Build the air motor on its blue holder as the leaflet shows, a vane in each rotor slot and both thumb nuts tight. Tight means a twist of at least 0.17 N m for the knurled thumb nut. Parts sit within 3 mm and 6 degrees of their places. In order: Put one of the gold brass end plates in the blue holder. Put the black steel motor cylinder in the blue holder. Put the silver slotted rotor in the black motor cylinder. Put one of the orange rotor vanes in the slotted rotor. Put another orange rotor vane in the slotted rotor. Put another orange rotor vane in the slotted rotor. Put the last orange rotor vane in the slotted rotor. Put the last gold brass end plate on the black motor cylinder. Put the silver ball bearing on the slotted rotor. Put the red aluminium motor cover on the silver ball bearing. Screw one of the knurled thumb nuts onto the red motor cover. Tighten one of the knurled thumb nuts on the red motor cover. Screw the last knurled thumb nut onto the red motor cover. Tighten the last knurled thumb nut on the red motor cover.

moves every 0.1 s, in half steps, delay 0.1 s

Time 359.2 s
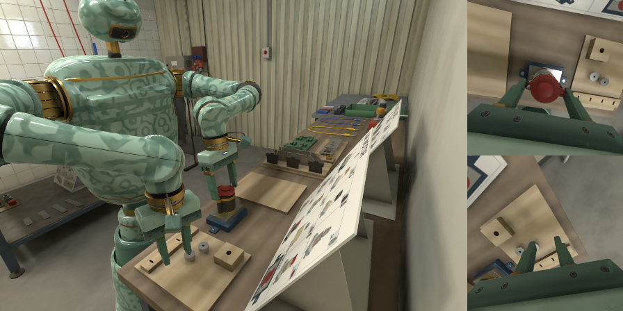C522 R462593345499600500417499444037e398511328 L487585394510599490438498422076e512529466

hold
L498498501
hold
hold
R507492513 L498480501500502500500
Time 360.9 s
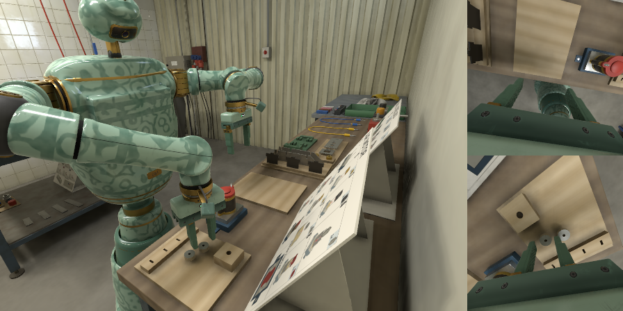C522 R474599361499600500417499444037e413516335 L500571444502600497438499422084e518519517

L509514540505500504500
R499500498 L504510519
L502504506503500500500
hold
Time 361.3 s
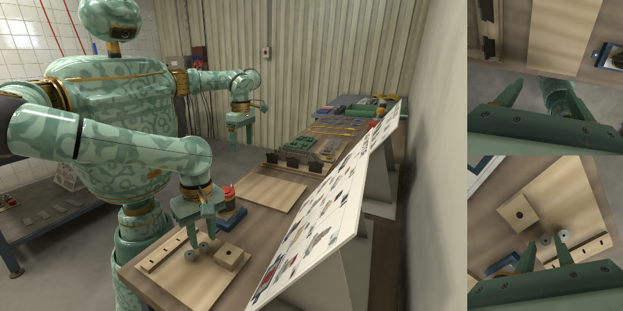C522 R474600361499600500417499444037e413516334 L502573451500600499437499422084e517520522

hold
R498510501
R498522501
R500522500
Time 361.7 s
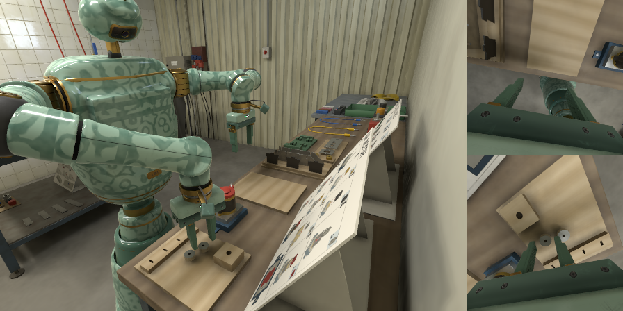C522 R474600361499600500417499444037e413516335 L502573451500600500438500422084e517520522

R500514500
R496514498500500500479
hold
hold
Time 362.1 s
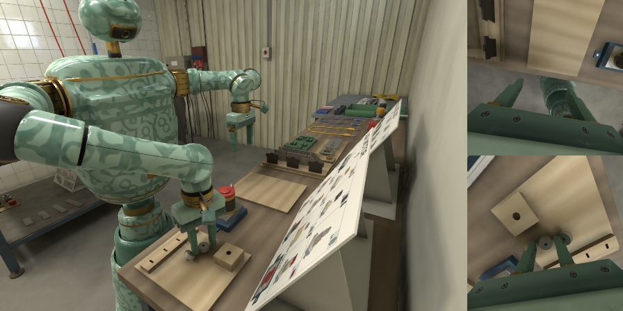C522 R474604361499600500417499444037e414519335 L502574451500600500438500422084e517520522

hold
hold
hold
R500480503500490500500
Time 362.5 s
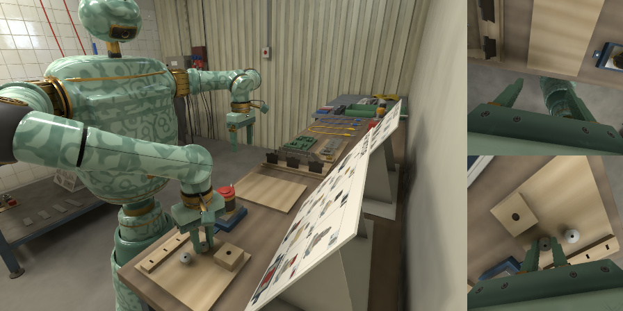C522 R473604361499600500417499444024e414519335 L502573451500600500438500422084e517520522

R502458506500480500500
R506430515500474500500
R513414528500470500500
R521410546500464500500
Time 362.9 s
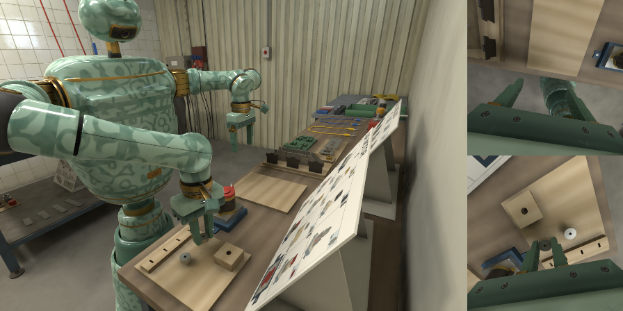C522 R475593363499600500426500432024e414510335 L502573451500600500438500422084e517520522

R527418562501462502500
R534432574501460502500
R539446582500458500500
R541462591500460500500
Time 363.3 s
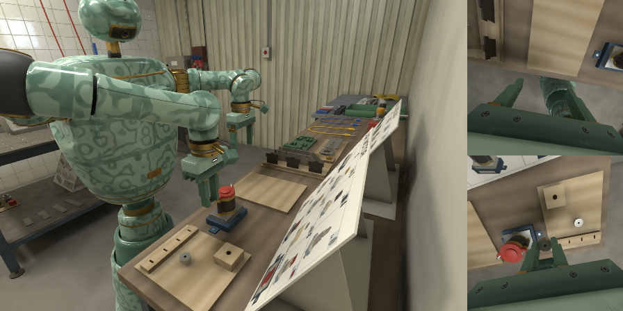C522 R480578375499600500446500416024e420503341 L502573451500600500438500422084e517520522

R542476593500462500500
R538498584500462500500
R532516568502466499500
R520526542502472499500
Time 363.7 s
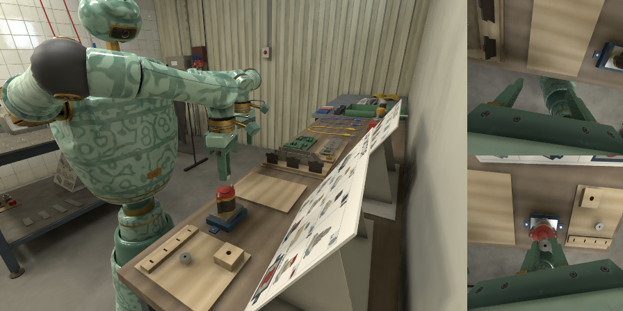C522 R489573394498600499473499404024e433500354 L502573451500600500438500422084e517520522

R510528520502478499500
R502516506500488497500
R498506501
R497498500500500500500
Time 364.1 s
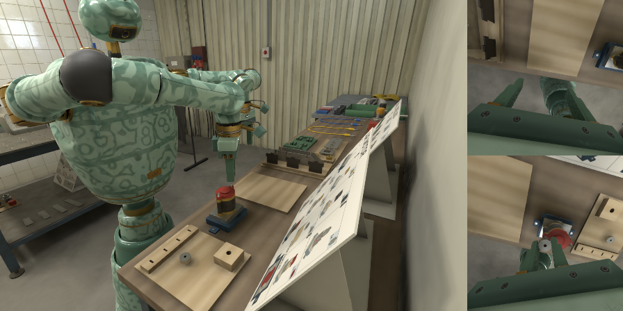C522 R492579400499600500489500401024e437504359 L502573451500600500438500422084e517520522

hold
R500498500
hold
hold
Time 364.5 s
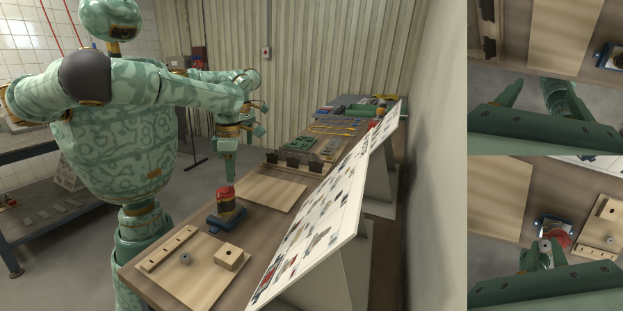C522 R492578400499600500489500401024e437504359 L502573451500600500438500422084e517520522

R498500501
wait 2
R500500500
R498504501
R498508501
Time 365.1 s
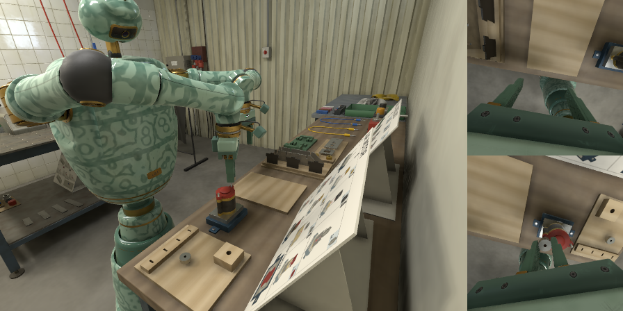C522 R492579400499600500489500401024e437504359 L502573451500600500438500422084e517520522

R498508501
R500508500
R500508500
R498508501
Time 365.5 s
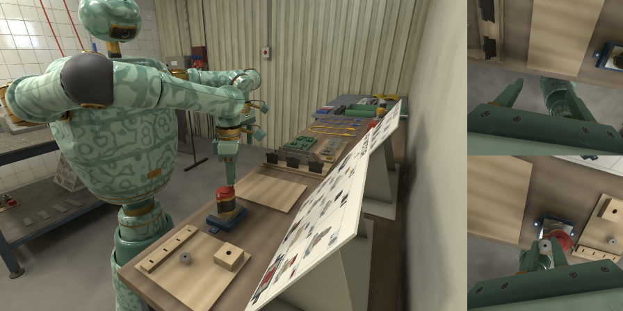C522 R492581400499600500489500401024e437505359 L502573451500600500438500422084e517520522

R498508501
R498506501
hold
R498502501
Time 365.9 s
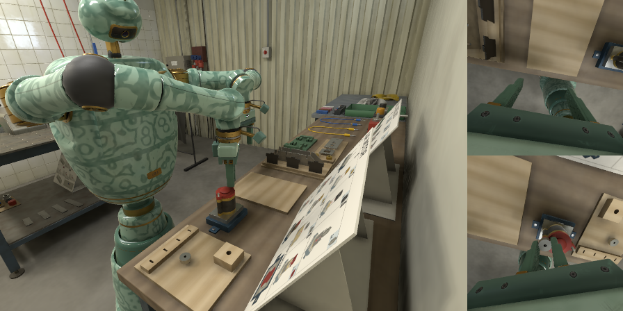C522 R492582400499600500489500401024e437506359 L502573451500600500438500422084e517520522

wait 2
R498502501500548500500
R498502501500598500500
R498502501500618500500
R498502501500620500500
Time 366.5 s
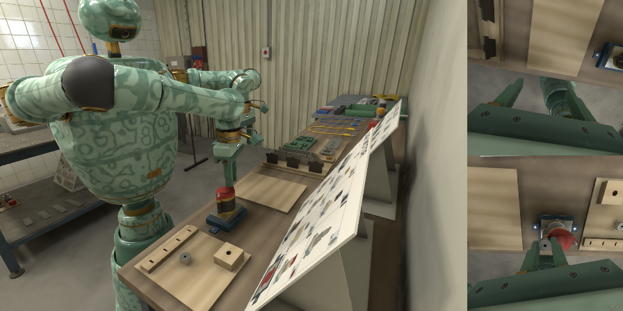C522 R492582400499600500446499416024e437507358 L502573451500600500438500422084e517520522

R498502501500622500500
R498502501500622500500
R500502503500622500500e498522494
R500500503500622500500
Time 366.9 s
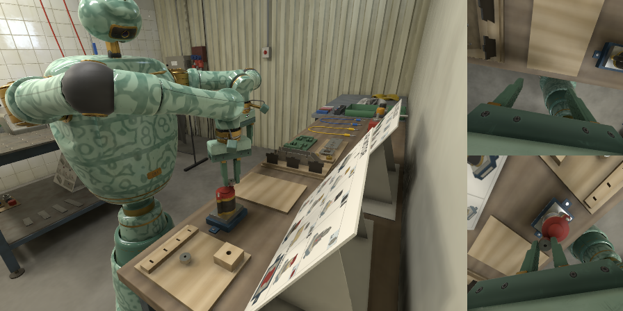C522 R492582400499600500402499479024e437509358 L502573451500600500438500422084e517520522

R501500502500620500500
R500500500500620500500
R500500500502622499500
R500500500502622499500
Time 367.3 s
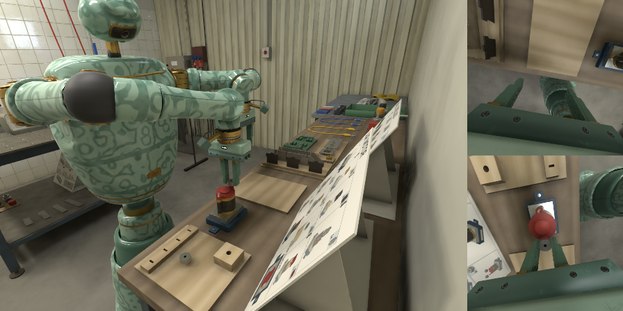C522 R492582400499600499422500563024e437512357 L502573451500600500438500422084e517520522

R500500500500620500500
R500500500500620500500
R500500500500620500500
R500500500500620500500
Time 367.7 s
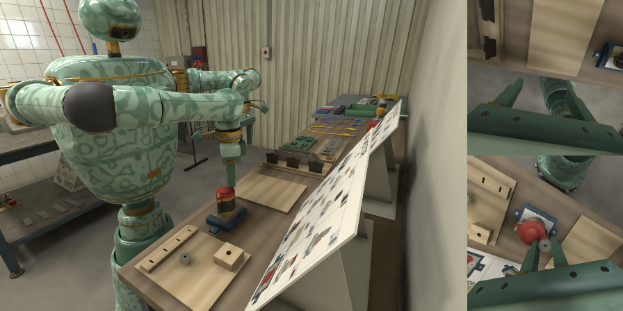C522 R492582400499600500502500600024e436516356 L502573451500600500438500422084e517520522

R500500500500618500500e499528498
R500500500500620500500
R500500500500620500500
R500500500500620500500
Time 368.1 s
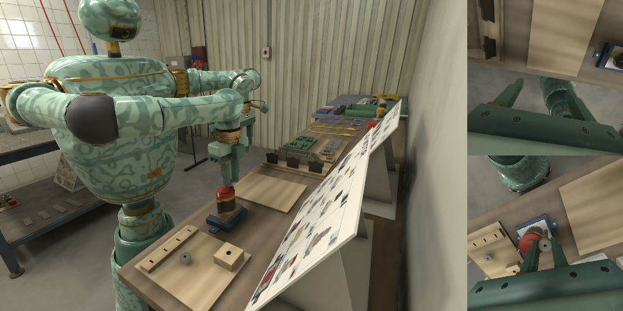C522 R492582400499600500579501561024e436521355 L502573451500600500438500422084e517520522

R499500498500620500500
R499500498501620502500
R499500498501620502500
R499500498500612500500
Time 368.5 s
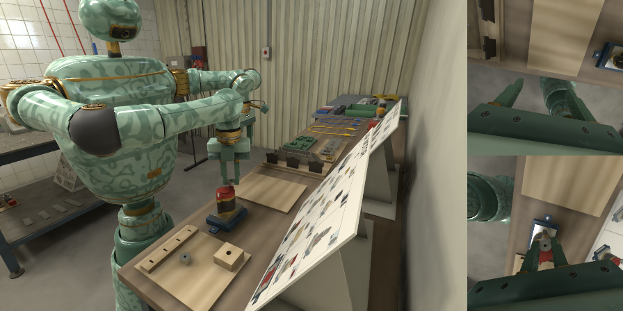C522 R492582400499600500597501476024e435527356 L502573451500600500438500422084e517520522

R499500498500570500500
hold
hold
hold
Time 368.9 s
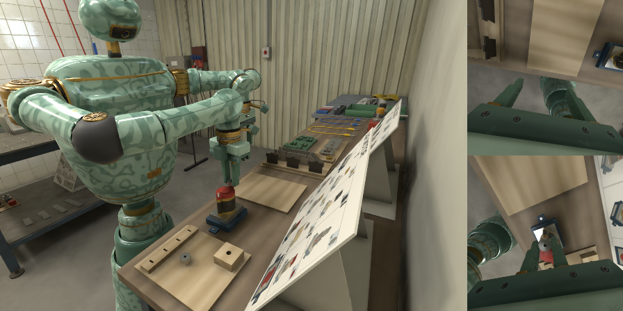C522 R492582400499600500571501430024e435530356 L502573451500600500438500422084e517520522

R499500498498500501510
hold
hold
hold
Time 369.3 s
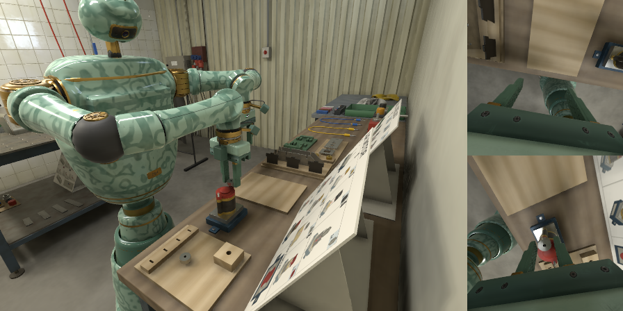C522 R492583400499600499571500430034e435530356 L502573451500600500438500422084e517520522

R498498501500472500500
R498498501500424500500e502490499
R498498501502392499500
R500498500502382499500
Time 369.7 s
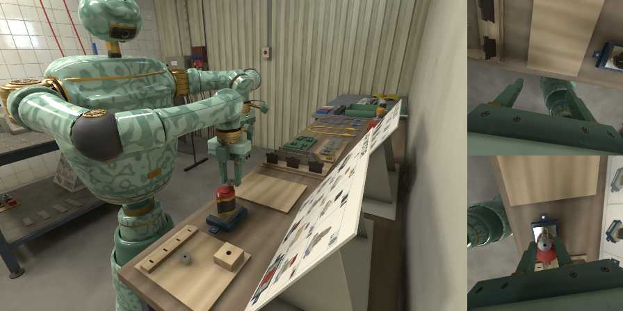C522 R492583400499600500595501470034e435528356 L502574451500600500438500422084e517520522

R500498500500380500500
R500498503500380500500
R500498503500380500500
R500498500500380500500
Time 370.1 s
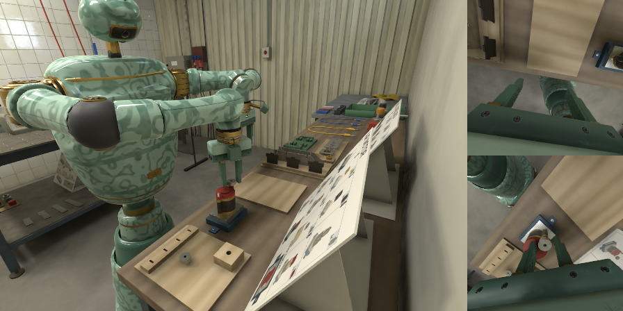C522 R492582400499600500589501546034e436523356 L502573451500600500438500422084e517520522

R500498500500382500500
R498498501502380499500
R498498501502380499500
R500498500500380500500
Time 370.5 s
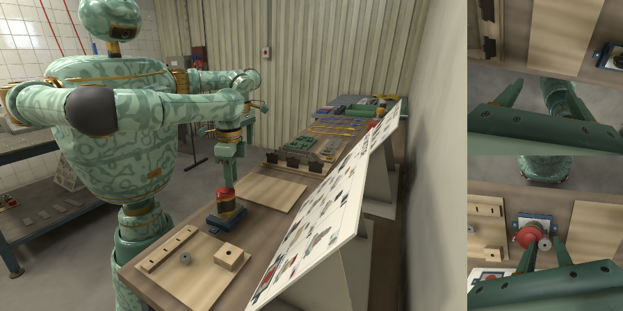C522 R492582400499600500519501598034e436517356 L502573451500600500438500422084e517520522

R498498501500382500500
R498498501502380499500
R497498500500380500500e501492502
R500498500500380500500
